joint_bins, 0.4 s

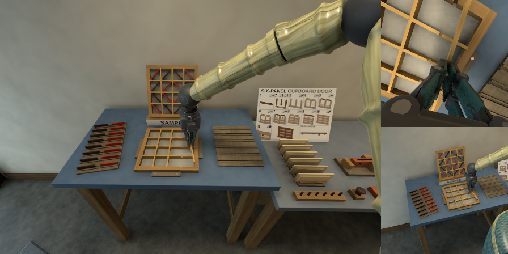R joints 128 6 45 101 127 51 50, 714 91 64, 0 0 -100, 28 -96 0, 6. Torso joints 593. Base. Camera 172 11 604, 76 11 -64, 14 -99 0

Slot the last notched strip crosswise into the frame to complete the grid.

129 115 127 127 135 121 162 0 128 128 128 128
